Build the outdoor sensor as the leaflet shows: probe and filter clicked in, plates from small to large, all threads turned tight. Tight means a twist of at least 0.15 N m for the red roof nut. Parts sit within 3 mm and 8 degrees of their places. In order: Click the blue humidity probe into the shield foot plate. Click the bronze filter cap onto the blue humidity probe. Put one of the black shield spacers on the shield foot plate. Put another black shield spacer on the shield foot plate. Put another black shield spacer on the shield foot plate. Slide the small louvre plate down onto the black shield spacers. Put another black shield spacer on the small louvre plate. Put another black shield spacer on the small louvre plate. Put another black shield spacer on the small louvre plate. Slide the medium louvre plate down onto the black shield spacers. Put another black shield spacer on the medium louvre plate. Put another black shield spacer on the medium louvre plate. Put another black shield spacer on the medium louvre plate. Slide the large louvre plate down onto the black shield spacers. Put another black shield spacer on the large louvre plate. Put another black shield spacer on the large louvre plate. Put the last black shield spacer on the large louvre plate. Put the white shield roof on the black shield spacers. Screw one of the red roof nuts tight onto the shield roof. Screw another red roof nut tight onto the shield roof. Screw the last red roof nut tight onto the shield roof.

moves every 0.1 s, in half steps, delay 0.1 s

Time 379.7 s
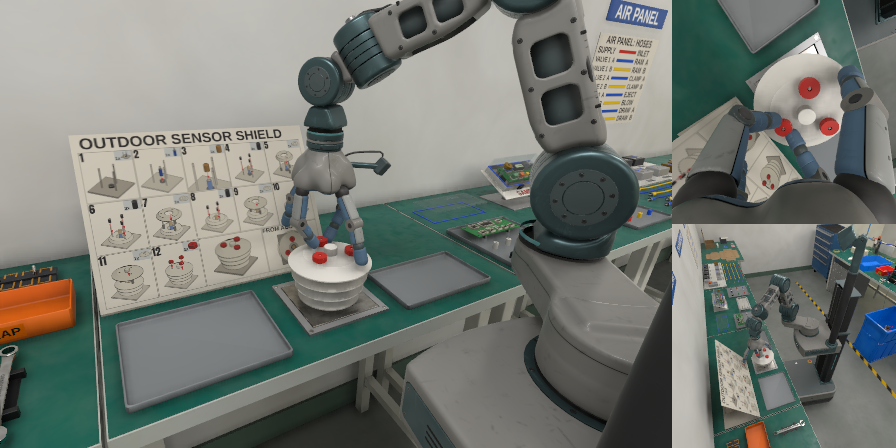C523 R498574410499600500429500430014t500482656i597500656m500516657r402500656e557474386

R501502502499518498500
R501502502502512499500
R501502502502510499500
R501502502500508500500
R501502502500508500500
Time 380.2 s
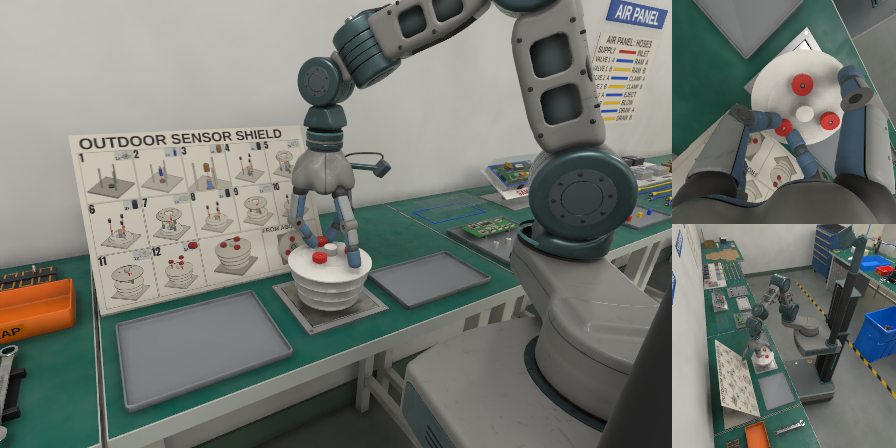C523 R498574410500600500420500440014t500482656i597500656m500516657r402500656e557474386

R501502502502510499500
R501502502501510497500
R501502502499508498500
R501502502500508500500
R501502502502510499500
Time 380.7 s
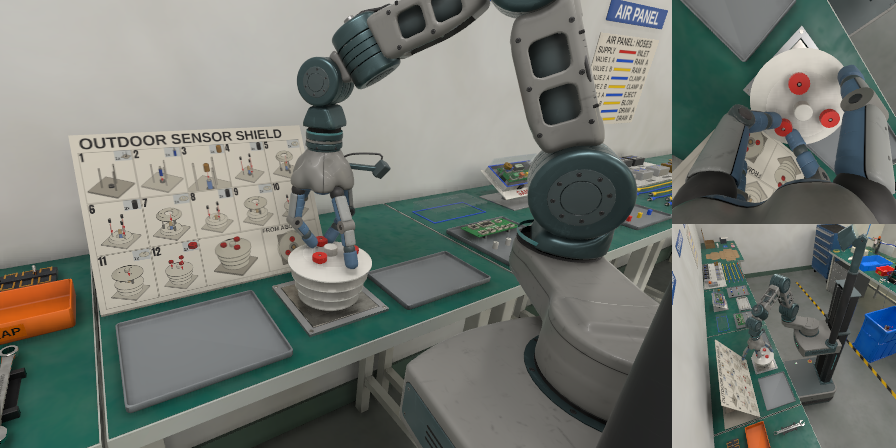C523 R498574410500600500417500445015t500482656i597500656m500516657r402500656e556474386

R501502502502510499500
R500500500500498500500
hold
hold
hold
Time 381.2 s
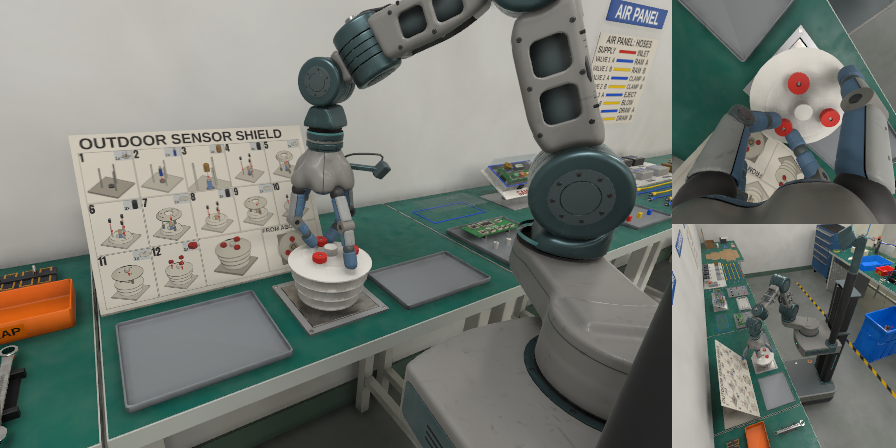C523 R498574410499600500416499445015t500482656i597500656m500516657r402500656e557474386

Rt500532478m500453456
Rt500517491m500472482
Rt500501500m500501500
Rt500498500m500502500
Rt500496500m500504500
Rt500492499i508500496m500508499r492500496
Rt500491500i515500492m500509500r483500490
Rt500496501i515500491m500508500r482500489
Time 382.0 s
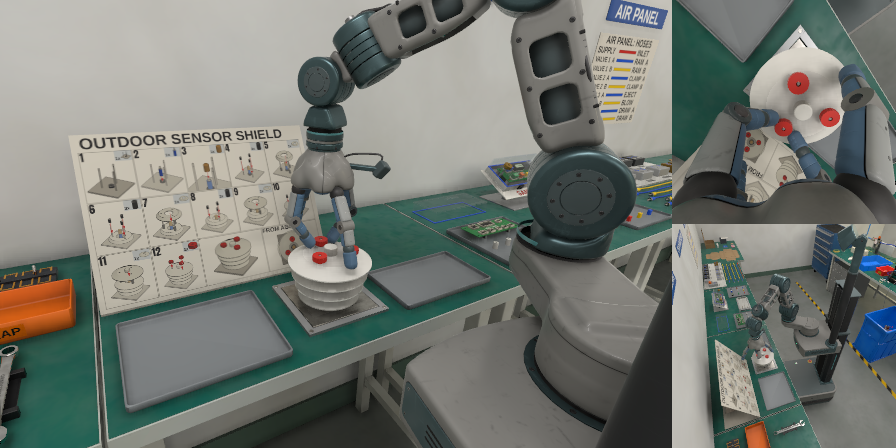C523 R498574410500600500416500446027t500476657i600500655m500522657r399500654e557474386

Ri514500490m500503500r484500489
Ri512500491r488500491
R500500500t500504498i511500492m500493497
Rt500501500i508500494m500499500r495500495
Ri505500496
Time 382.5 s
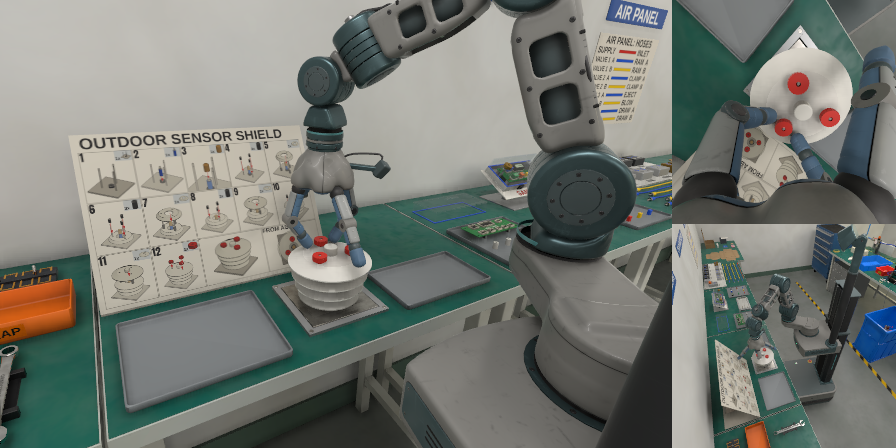C523 R498574410500600500416500446031t500475657i621500641m500525656r378500640e557474386

hold
R500498500t500499500
R500486500
R500466500
R503442497
R507424489
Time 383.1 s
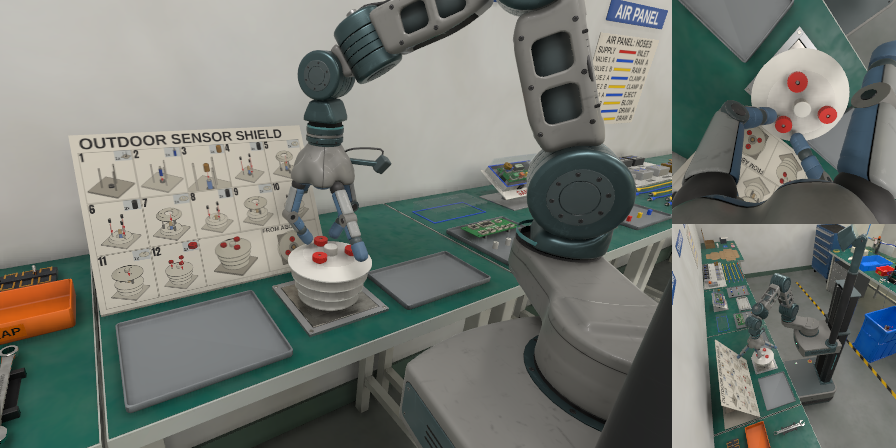C523 R498571410500600500416500446033t500473657i624500638m500526657r376500639e558473385

R515418474
R527420458
R533424446
R540428439
R537440444
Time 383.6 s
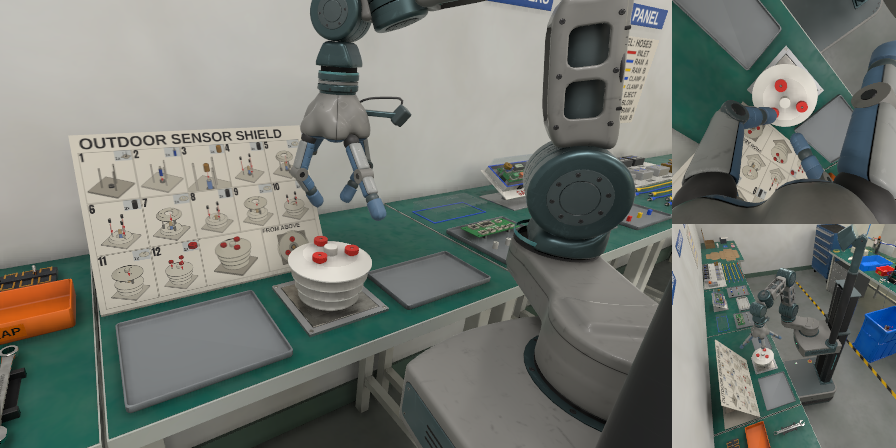C523 R503550402499600501416499446033t500473657i624500638m500526657r376500638e571469379

R529456458
R517474474
R507488487
hold
hold
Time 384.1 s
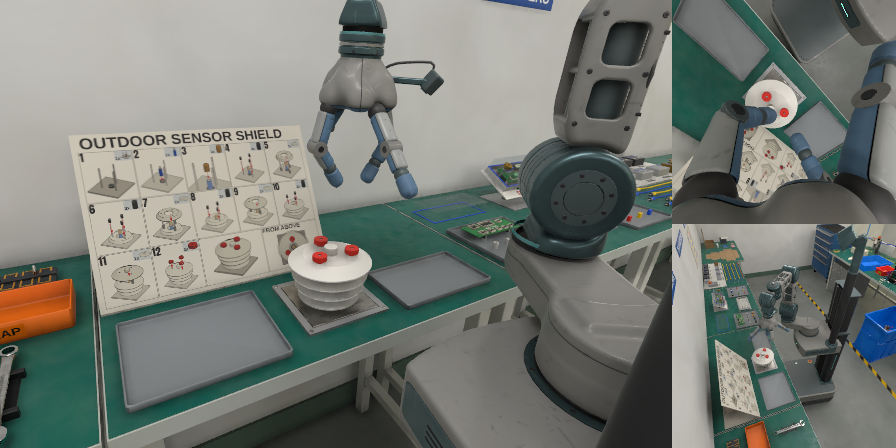C523 R510539392499600500416500446033t500473657i624500638m500526657r376500638e580468375

hold
hold
hold
hold
hold
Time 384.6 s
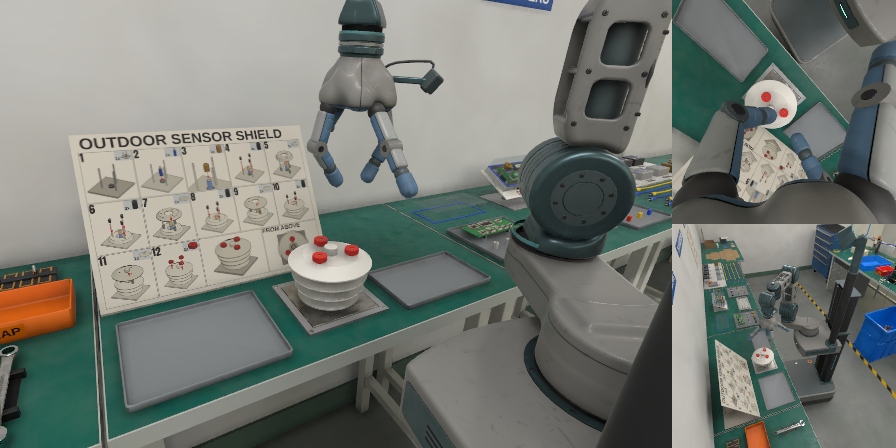C523 R510539392500600500416500446033t500473657i624500638m500526657r376500638e580468375

hold
hold
hold
hold
hold
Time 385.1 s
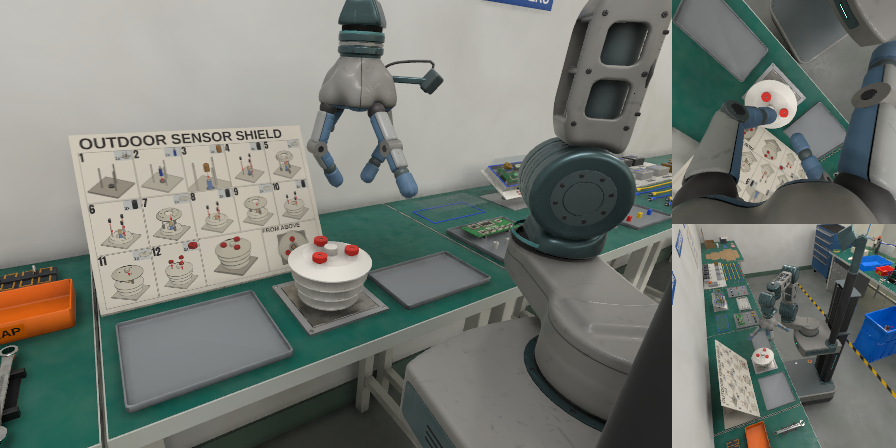C523 R510539392500600500416500446033t500473657i624500638m500526657r376500638e580468375

done
